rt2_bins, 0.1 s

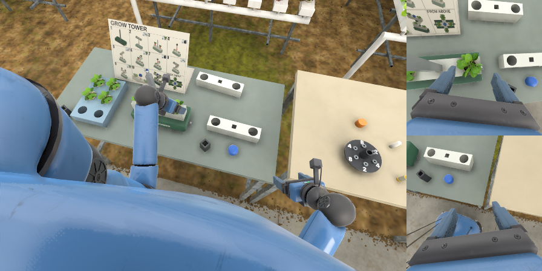R 350 -196 204, 47 25 -85, 48 -88 0, 80. L 499 312 180, 49 -8 -87, -16 -99 0, 83. Base. Camera 89 22 891, 41 16 -90, 36 -93 0

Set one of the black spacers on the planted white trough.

0 128 128 128 128 128 128 38 117 115 125 127 121 124 38 128 128 128
